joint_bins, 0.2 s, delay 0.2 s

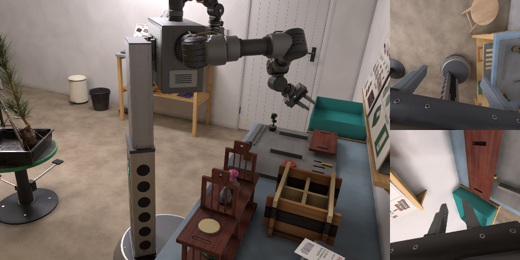R joints 98 10 -125 96 -64 -54 115, 687 -160 241, 84 -16 -51, -43 36 -83, 30. L joints 149 55 -124 136 -80 34 -166, 359 360 424, 0 0 -100, 50 -87 0, 110. Torso joints 883. Base. Camera -282 -1410 732, 27 87 -40, 96 -28 4

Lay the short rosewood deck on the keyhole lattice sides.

128 128 127 122 135 131 120 70 128 129 128 128 128 128 127 255 128 128 128 128
